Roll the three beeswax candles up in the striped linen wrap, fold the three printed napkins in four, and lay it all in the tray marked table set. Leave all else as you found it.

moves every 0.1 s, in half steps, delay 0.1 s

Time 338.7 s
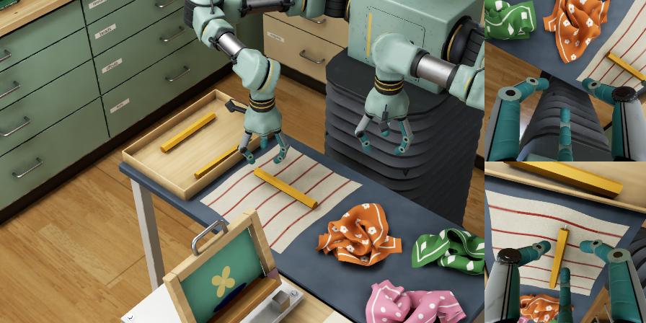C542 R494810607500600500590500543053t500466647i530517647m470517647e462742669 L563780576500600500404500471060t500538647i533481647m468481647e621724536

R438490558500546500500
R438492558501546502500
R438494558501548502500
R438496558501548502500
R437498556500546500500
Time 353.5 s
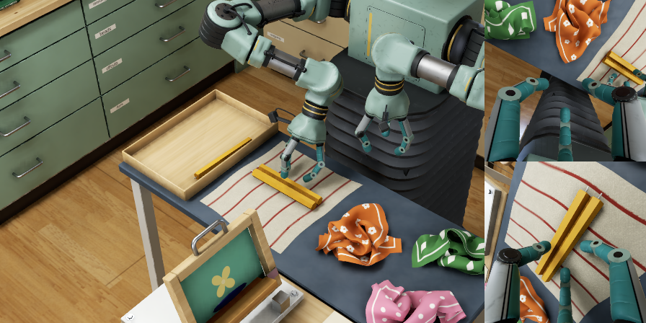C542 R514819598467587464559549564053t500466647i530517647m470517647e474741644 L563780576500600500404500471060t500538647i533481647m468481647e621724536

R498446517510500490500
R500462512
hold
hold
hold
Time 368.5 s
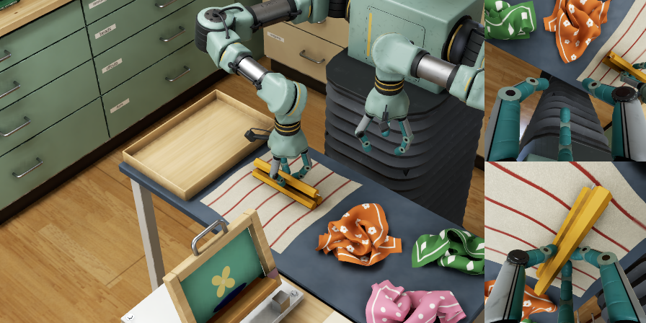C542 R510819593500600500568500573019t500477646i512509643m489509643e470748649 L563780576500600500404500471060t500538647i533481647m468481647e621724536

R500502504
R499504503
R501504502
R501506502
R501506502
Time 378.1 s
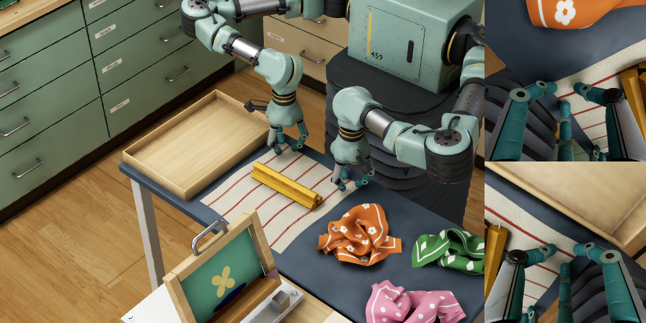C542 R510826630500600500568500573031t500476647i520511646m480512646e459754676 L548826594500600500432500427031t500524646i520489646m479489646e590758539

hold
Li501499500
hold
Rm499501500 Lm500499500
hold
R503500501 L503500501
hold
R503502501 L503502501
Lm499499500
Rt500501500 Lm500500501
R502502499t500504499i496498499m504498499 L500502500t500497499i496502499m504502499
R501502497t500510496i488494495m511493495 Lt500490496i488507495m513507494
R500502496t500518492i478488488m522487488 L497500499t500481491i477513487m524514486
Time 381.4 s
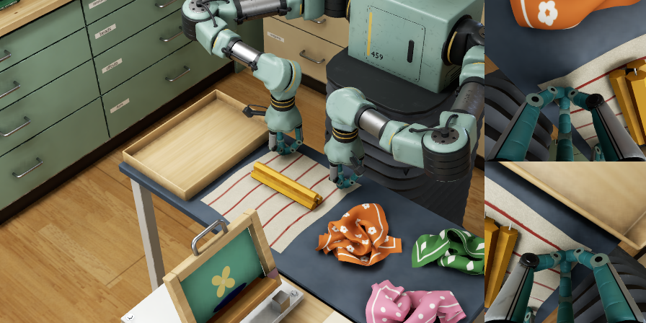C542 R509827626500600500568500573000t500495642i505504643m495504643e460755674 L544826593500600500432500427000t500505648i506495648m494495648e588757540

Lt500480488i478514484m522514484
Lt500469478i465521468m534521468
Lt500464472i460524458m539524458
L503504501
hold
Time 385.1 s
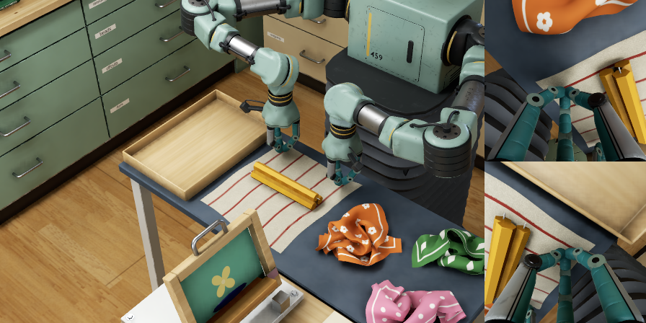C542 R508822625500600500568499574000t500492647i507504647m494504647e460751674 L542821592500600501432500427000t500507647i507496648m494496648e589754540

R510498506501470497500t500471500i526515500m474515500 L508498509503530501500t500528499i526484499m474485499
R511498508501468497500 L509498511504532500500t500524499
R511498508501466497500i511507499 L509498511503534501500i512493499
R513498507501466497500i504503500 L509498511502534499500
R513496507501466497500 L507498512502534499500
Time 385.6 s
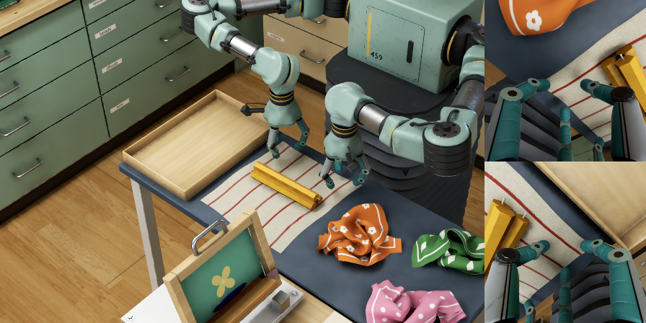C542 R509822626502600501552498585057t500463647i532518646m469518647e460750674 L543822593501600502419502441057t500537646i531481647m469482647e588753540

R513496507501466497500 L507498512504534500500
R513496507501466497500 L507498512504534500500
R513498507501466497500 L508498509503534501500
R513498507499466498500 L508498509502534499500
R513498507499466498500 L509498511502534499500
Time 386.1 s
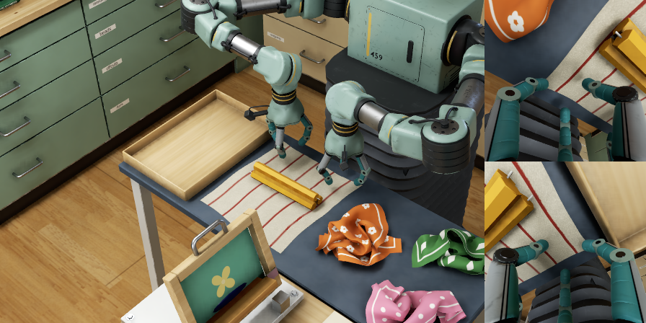C542 R511822627504600502531497595060t500462647i533519647m467519647e460749673 L544822596502600504408503462060t500538646i532481647m467481647e588752540

R511498508501466497500 L509498511502534499500
R511498508501466497500 L509498511503534501500
R511498508501466497500 L509498511504534500500
R513498507501466497500 L509498511504534500500
R513498507501466497500 L509498511503534498500
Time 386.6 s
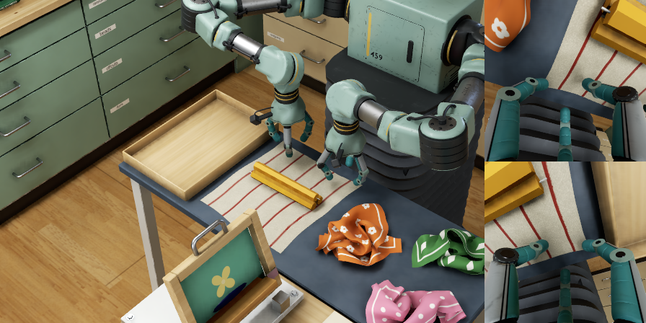C542 R513822628505600503507496600060t500462647i533519647m467519647e460748672 L546822598503600505401504485060t500538646i532481647m467481647e587750541

R513498507501466497500 L509498511502534499500
R513496507501466497500 L509498511502534499500
R513496507501466497500 L507498512503534501500
R513498507501466497500 L507498512503534501500
R511498508501470497500 L508498509503528501500
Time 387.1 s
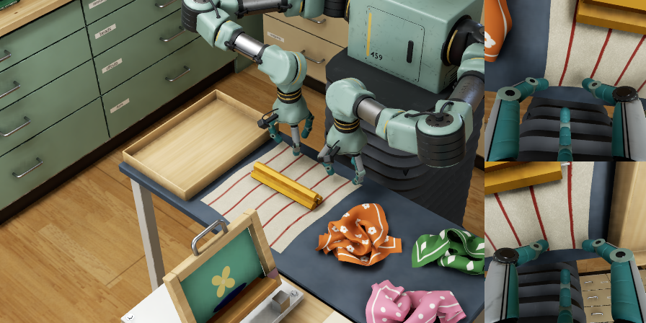C542 R515822630506600505483496598060t500462647i533519647m467519647e461746671 L547822600505600506400504509060t500538646i532481647m467481647e585749542

L506498506502520499500
hold
hold
L503498501500500500500
hold
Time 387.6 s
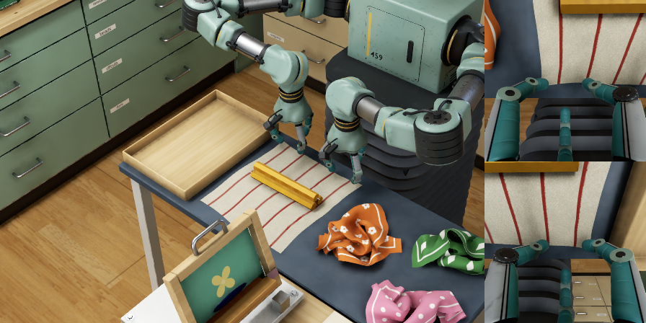C542 R517822631506600506470496595060t500462647i533519647m467519647e461746670 L548822601506600507403505522060t500538646i532481647m467481647e584748542

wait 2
R503502501 L501502502
R504506503 L501506502
R506510503 L502510503
R507510505 L504512503
R507510505 L504512503
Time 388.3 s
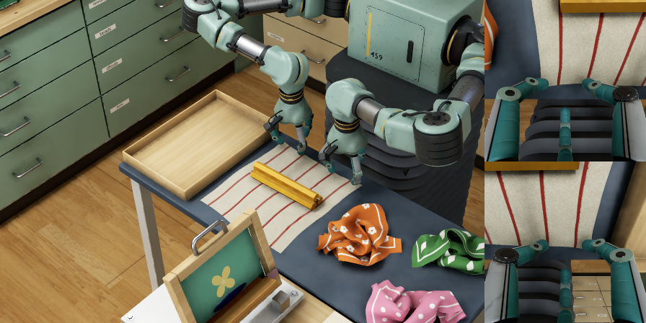C542 R517823631506600506470496595060t500462647i533519647m467519647e461746670 L548823601506600507403505522060t500538646i532481647m467481647e584749542

R505510504 L504510503
R503510501 L503510501
R501510502 L503508501
R501510502 L501510502
R503510501 L501508502
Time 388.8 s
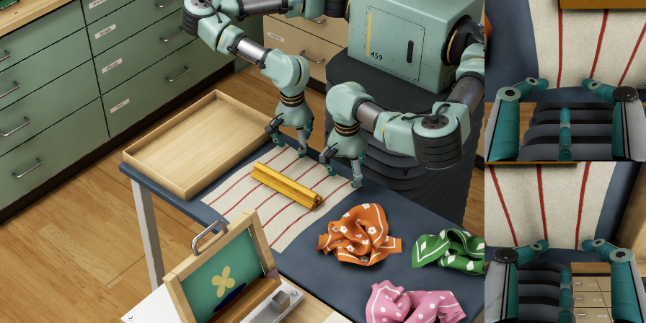C542 R517826631506600506470496595060t500462647i533519647m467519647e461748669 L548826601506600507403505522060t500538646i532481647m467481647e584751542

R503498501 L503498501
hold
Li501501501
hold
Ri501499500
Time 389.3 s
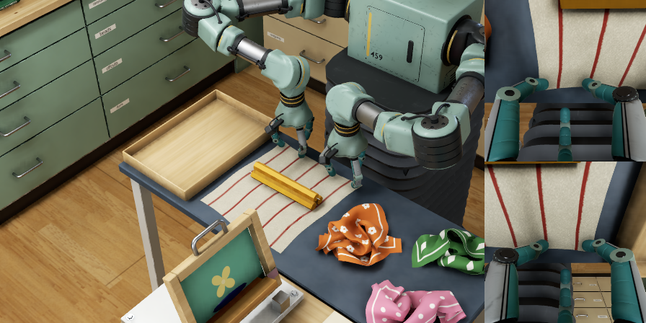C542 R517826631506600506470496595060t500462647i533519646m467519647e461749669 L548826601506600506403505522060t500538646i532481647m467481647e584751542

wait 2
L501500502
R503502501
R503504501i500500501 L501502502
hold
R503506501 L501504502
R501504502t500501500i499499501m501499500 Lt500498500i500501500m501501500
R503504501t500504499i495497499m506497498 L500502500t500497500i496503499m504503499
R502504499t500508498i490494497m511493496 L500502500t500491498i488507497m512507497
Rt500515496i481489494m518489493 L498502501t500483495i478513492m521512492
R502502499t500520494i478487491m522487491 L500502500t500478492i474515488m525515488
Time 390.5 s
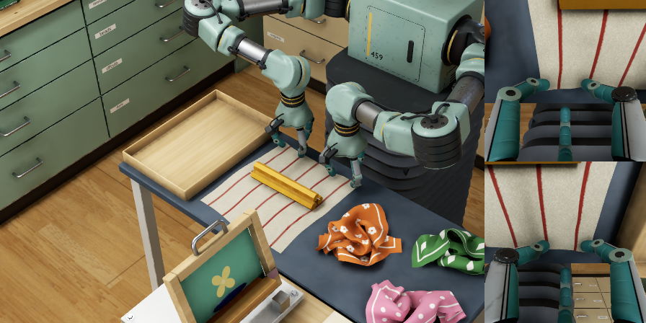C542 R517826631506600506470496595051t500465646i529517645m472516645e461749669 L548826601506600506403504522052t500535646i529483646m471483646e584751542

R502500499t500498502i505503503m494504503 L498502501t500503502i507496503m493496503
R503500496t500492504i511506505m488507506 Lt500510505i514492507m487492507
R504502495 L498500501
R503506496t500494503i505503503m496502502 L498502501t500506503i506497502m495497502
R503506496i504503502 L496504500i505497502
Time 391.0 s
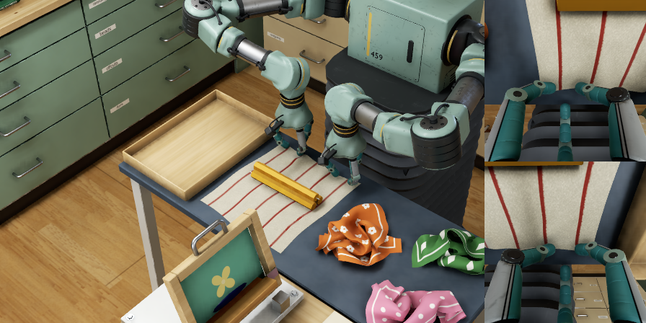C542 R517826630506600506471496595039t500474645i523513645m474515646e461749669 L547826601506600506403504522038t500527645i522487645m475485646e583751543

R502506495t500496502i503501502m502499500 L496504500t500503502i503498502m501501500
R502504495t500500501i498498500m505497498 L496504500t500500501i498501500m505503498
R502504495t500505499i492494498m511494496 L495502498t500496499i493504498m510506497
R502502495t500511497i485490494m517490493 Lt500491497i486509495m516509494
Rt500513495i483489492m518490492 L497502499t500488495i483511492m517510492
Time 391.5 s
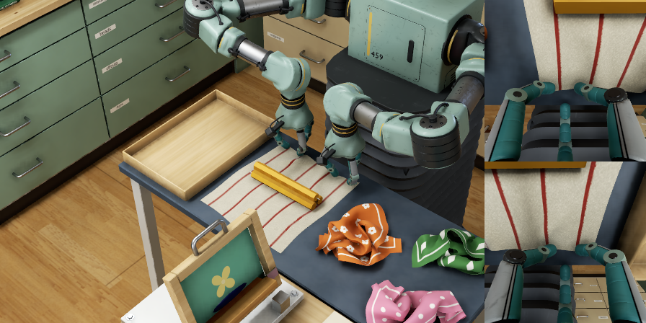C542 R518826630506600506470496595032t500477645i520513645m478512645e461749668 L546826601506600506403504522033t500524645i521487645m478487645e583751543

R501502497t500511496i487492494 L498502501t500489496i486509493m514508493
R503500498t500491504i510506506m490506506 Lt500494499i494504498m506504498
R503500496t500488506 L498500501t500510506i514492508m487492508
R503500496t500490505i511507506m489507506 L498500501t500511506i513492508m488492508
R503504496t500492505i507504504 L498502501
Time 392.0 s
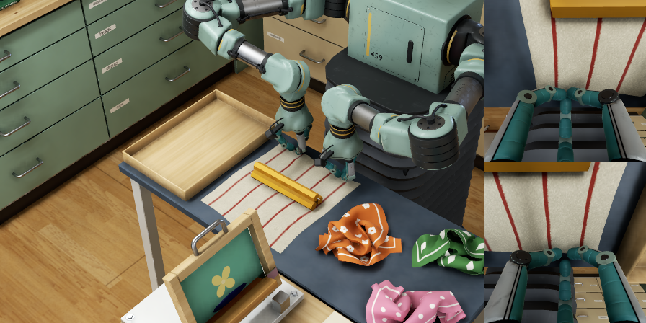C542 R518827629506600506470496595016t500485643i513507643m485509644e462749667 L545827601506600507403505522006t500513642i508496641m491496641e582752543

R502506495t500491505i507505504m499500501 L497506499t500509504i506495504
Rt500490505i508505504 L497506499i507495503
Rt500488505i509505505 Lt500510504i508495504
Rt500486505i510506505 Lt500512504i509494504
Rt500485505i511507505 Lt500513505i510494504
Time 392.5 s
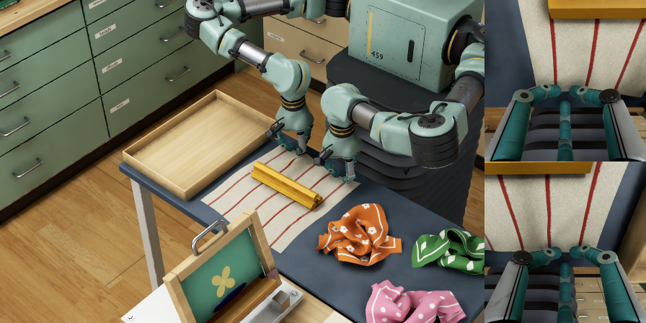C542 R518826628506600506471496595021t500483645i515508645m481511647e462749667 L545826601506600506403504522021t500517644i514492644m482489647e582751543

Rt500484505i512507505 Lt500514505i511493505
Rt500484505i512508505 Lt500514505i512493505
R502504499t500477505i519512505m495503500 L499504498t500522504i518489504m494497500
R502496499t500465503i528518503m488507500 L503496496t500533503i528484503m487492500
R503490501t500454500i539524500m482511500 L504486495t500536502i531481502m487492500
R504484503t500448494i544528495m478513500 L506480494t500530500i528482500
R504480503t500455491i545528490m476514500 L509474495i519487499
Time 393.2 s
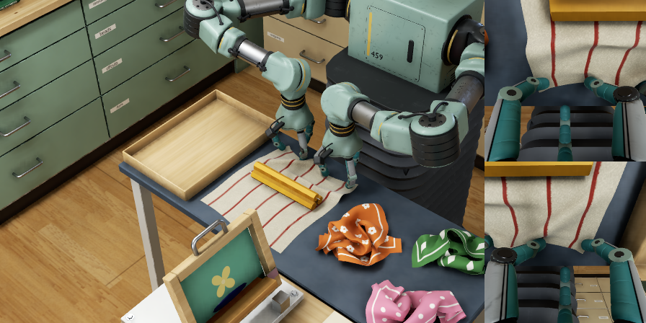C542 R518825628506600506470496595075t500447647i540523647m468518647e462749667 L545825601506600506403504522068t500548648i538479648m470482647e582751543

R505474504t500483498i530518492m477514500 L509468495t500494499i492504498m510506497
R505474504t500504503i503501501 L511468496t500472496i465521491m526516489
R505480504t500514506i489492506 L510470494t500495500i497502500m497499500
R504486503i486491506 L512472493500498500500t500496501i501500501m489494503
R505492502i491494503 L511476491500494500500t500500502i507496503
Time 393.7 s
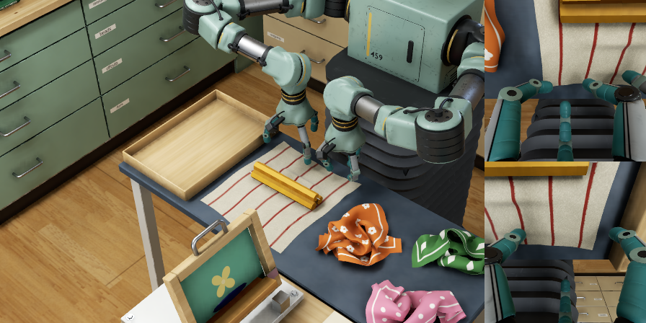C542 R518821628506600506471496595127t500429646i566538644m442534647e462746667 L546820600506600506403504522052t500542646i531482645m479488643e585747542

L511476491498490501500
R507498501t500501500 L513478490498486501500i497502500
R509498500 L512478489497486502500
R509498500 L514478488498484501500
R510498497 L514478488498484501500
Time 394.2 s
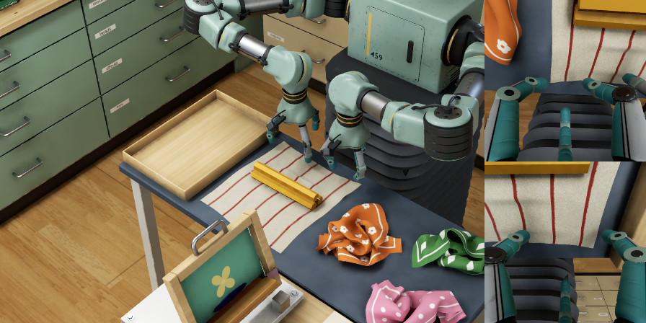C542 R519821628506600506470496595120t500432647i559534646m442534647e462746667 L548815597505600506401504514061t500538647i533481646m467481647e588744541

R511498496 L515478487498484501500
R513498495 L515478485497484502500
R513498495 L515478485497484502500
R515500494 L516480484497484502500
R514500492 L518480483498486501500
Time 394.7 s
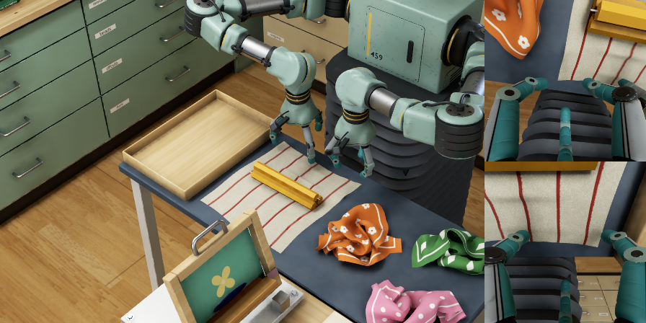C542 R521821627506600506470496595120t500432647i559534646m442534647e463746665 L551811594503600505400503503060t500538647i533481646m467481647e593741539

R516500491 L517482481498486501500
R517498490 L517482481498484501500
R519498489 L516482480498484501500
R519500489 L518482479498484501500
R519500489 L520482478498484501500
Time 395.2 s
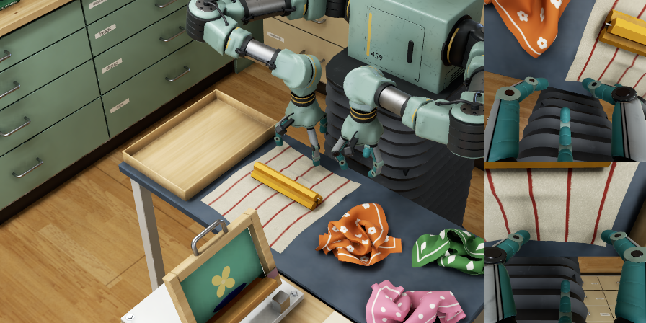C542 R524821625506600506470496595120t500432647i559534646m442534647e464747661 L554808590502600504400502492060t500538647i533481646m467481647e598740537

R521500488 L521484477496484500500
R523500487 L521486477496484500500
R523502487 L521486477497486502500
R523502487 L520486475498486501500
R524502486 L522486474498486501500
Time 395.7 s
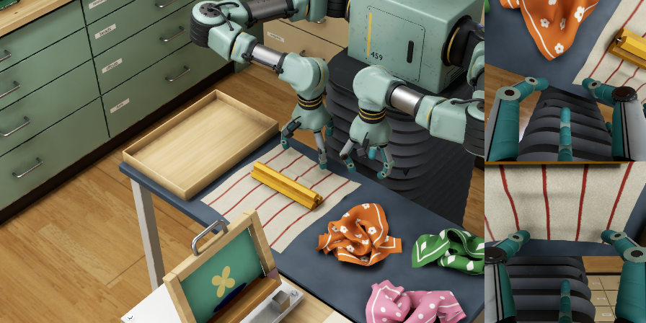C542 R528822623506600506471496595120t500432647i559534646m442534647e467748655 L558805585501600502402501482060t500538647i533481646m467481647e605738535

R526502485 L522488474498484501500
R525502484 L524490473498484501500
R522502486 L521492477498486501500
R516500491 L515494485
hold
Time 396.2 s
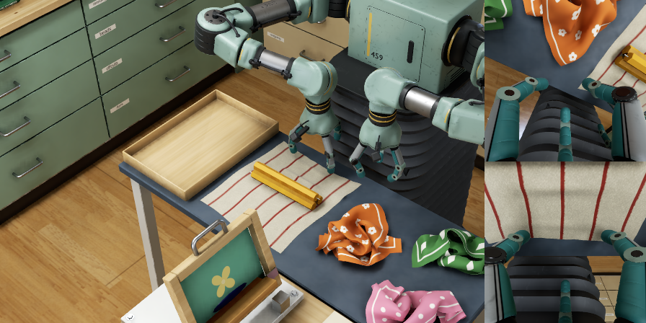C542 R533823619506600506471496595120t500432647i559534646m442534647e470749650 L562804580500600501404500472060t500538647i533481646m467481647e614737534

hold
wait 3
R499498503
L499496503
hold
R499498503
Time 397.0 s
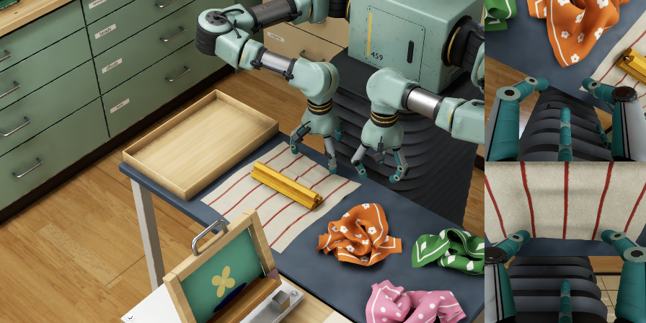C542 R533823619506600506470496595120t500432647i559534646m442534647e470749649 L563803579500600501404500471060t500538647i533481646m467481647e615737533

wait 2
R501500502
R501502502
R501506502
R501508502
R501510502
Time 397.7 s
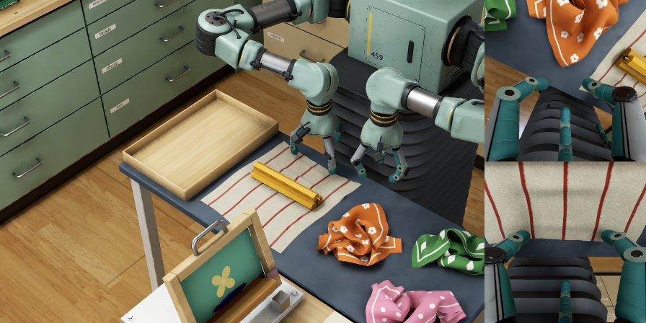C542 R533824619506600506470496595120t500432647i559534646m442534647e470750649 L562803579500600501404500471060t500538647i533481646m467481647e615737533

R501510502
R501510502
R499510503
R499508503
R501498502
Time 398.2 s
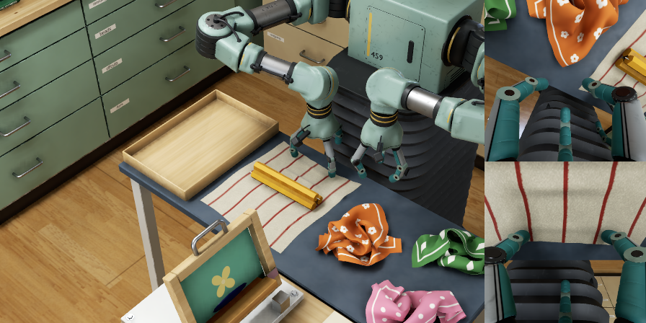C542 R533826619506600506470496595120t500432647i559534646m442534647e470751649 L563803579500600501404500471060t500538647i533481646m467481647e615737533

hold
Ri499500501
hold
hold
hold
hold
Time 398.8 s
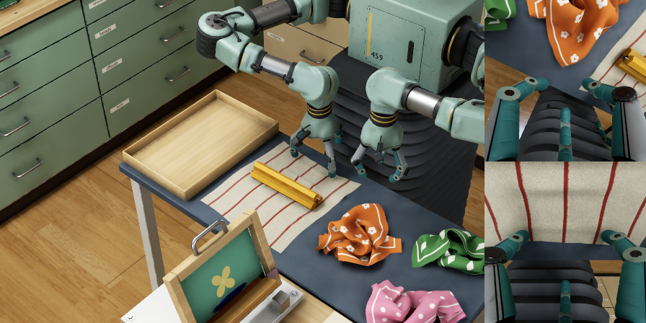C542 R533826619506600506470496595120t500432647i559534647m442534647e470751648 L562803579500600501404500471060t500538647i533481646m467481647e615737533

R499500503
hold
R499502503
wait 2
Rt500502500i498499500m501499499
Rt500506501i493496501m506496501
Rt500514501i483490501m516490501
R501502502t500524500i470482499m528484499
R500502500t500529498i464479496m533481495
Rt500523496i472484494m524486494
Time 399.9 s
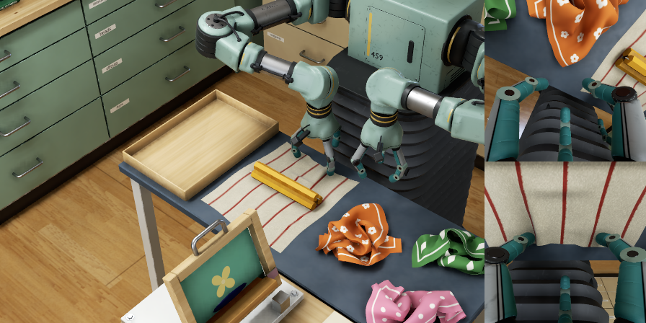C542 R533825619505600506470496595092t500444647i547528647m456525648e470751649 L562803579500600501404500471060t500538647i533481646m467481647e615737533

R498502501i487493496m511494496
Rt500501499i502501500m497501500
R497498499t500498502i507504503m493504503
Rt500488503i517510504m483510504
Rt500495502i509505503m491505503
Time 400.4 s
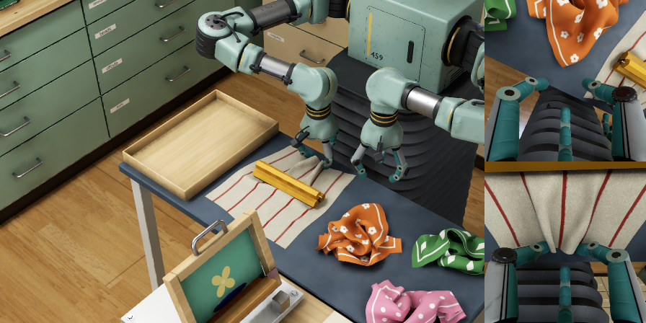C542 R532826619506600506470496595047t500464645i525515644m475514644e470751649 L562803579500600501404500471060t500538647i533481646m467481647e615737533

R499498498t500487501i513507501m488507501
R497500499t500495501i507504501m497502500
Rt500486500i515508500m491505500
R498500501t500493500i510505500m498501500
R498502501t500487499i515508500m493504500
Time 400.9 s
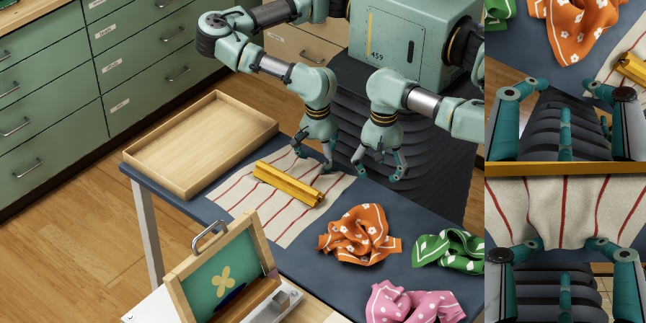C542 R532826618506600506470496595075t500453647i538523646m461522647e470751649 L563803579500600501404500471060t500538647i533481646m467481647e615737533

Rt500494500m497502500
R498502501t500497500
R497502499t500505500i496497500m506497499
Rt500518499i478487498m520488496
Rt500530495i462477491m534480489
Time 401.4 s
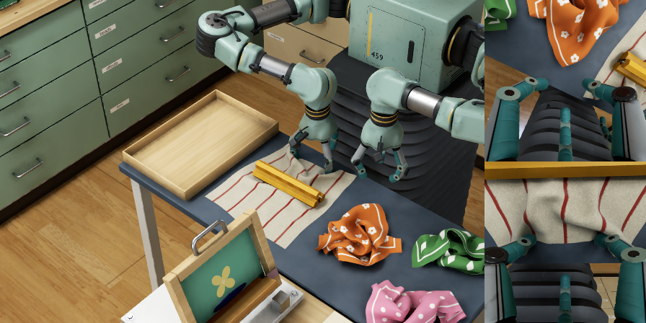C542 R532826617505600506470495595093t500443646i549529646m457525647e470751649 L563803579500600501404500471060t500538647i533481646m467481647e615737533

R500502500t500537491i456474483m539477482
R500502500t500528491m528484485
Rt500510497i489494495m509495496
R498498501t500495505i508505508m490506509
R497498499t500477508i526516512m473518513
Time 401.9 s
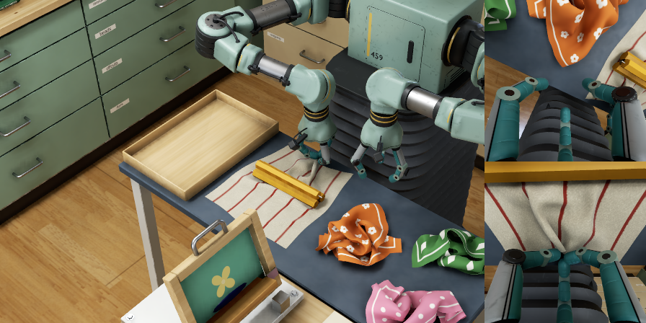C542 R531826617506600506470496595003t500484638i507502633m495501633e470751649 L562803579500600501404500471060t500538647i533481646m467481647e615737533

Rt500485507i519512511m479513512
R499498498t500482504i516510506m483511506
R499500498t500477503i483490494m517490494
Rt500492501i467481482m535480481
R499504498t500507498i460477473m541476472
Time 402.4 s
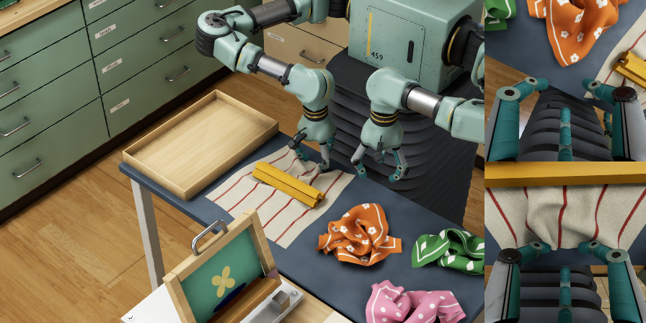C542 R531826617506600506470496595047t500464647i525514645m474515646e470751649 L563803579500600501404500471060t500538647i533481646m467481647e615737533

R499504498t500511498i480488485m521488484
R498502501t500506500i505506504m495506504
Rt500496501i525518511m476521512
Rt500494501i528519511m472522511
Ri522516507m477515507
